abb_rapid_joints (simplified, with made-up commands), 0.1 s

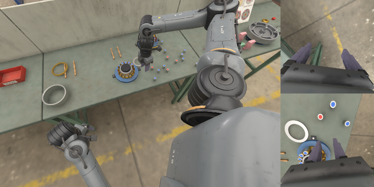R joints 84 98 -101 109 -73 -5 50, 293 -558 95, 1 0 -100, -76 65 -1, 36. L joints 22 -10 -37 90 13 -115 26, 462 -35 85, 0 0 -100, 0 100 0, 94. Torso joints 447. Base. Head -73 64. Camera 178 -59 739, 12 -42 -90, -96 -29 0
T_ROB_R: MoveAbsJ [84.0,98.2,-101.4,108.7,-73.0,-4.9,50.0], v10, fine, tool0;
T_ROB_R: g_MoveTo 36.4;
T_ROB_L: MoveAbsJ [22.3,-10.3,-36.6,90.3,13.0,-114.8,25.7], v10, fine, tool0;
T_ROB_L: g_MoveTo 94.0;
Set_torso [446.8];
Set_base [0.0,0.0,0.0];
Set_head [-73.4,64.1];

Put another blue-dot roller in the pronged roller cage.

T_ROB_R: MoveAbsJ [85.7,106.0,-104.6,117.3,-72.5,-7.6,55.9], v400, fine, tool0;
T_ROB_L: MoveAbsJ [22.3,-10.3,-36.6,90.4,12.9,-114.8,25.8], v10, fine, tool0;
